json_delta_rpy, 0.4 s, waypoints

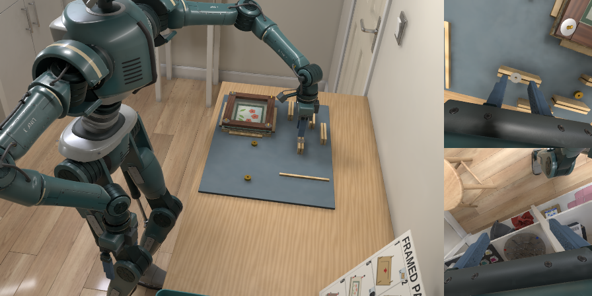R 222 -352 16, 0 -1 -100, 1 100 -1, 110. L 546 302 85, 0 0 -100, -28 96 0, 38. Base. Camera 702 -1020 1003, -25 75 -61, 94 34 4

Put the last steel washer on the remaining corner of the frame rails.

{"right": {"position": {"x": 0.1, "y": 0.1, "z": 0.1}}, "left": {"position": {"x": 9.6, "y": -1.9, "z": -11.9}, "rotation": {"roll": -0.4, "pitch": -0.1, "yaw": -0.7}}, "base": {"forward": -0.1, "left": 0.1, "turn_left": 0.0}}
